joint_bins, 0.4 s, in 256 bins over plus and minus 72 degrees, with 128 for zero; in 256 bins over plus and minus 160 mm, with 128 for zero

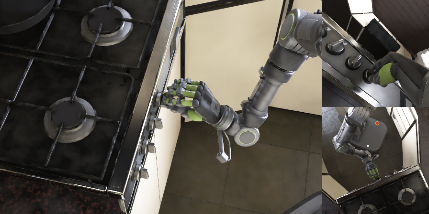R joints 150 135 -26 76 -95 103 -27, 289 -428 822, 72 -69 -6, 4 -4 100, 15, tips 16 34 114, 25 66 113, 6 65 115, -11 66 111, -28 74 99. Torso joints 796. Camera 653 193 1907, -26 -48 -84, -85 52 -3

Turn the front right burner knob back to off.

128 128 128 128 128 127 128 17 128 133 128 128 129 128 128 128 128 128 122 128 128 130 128 128
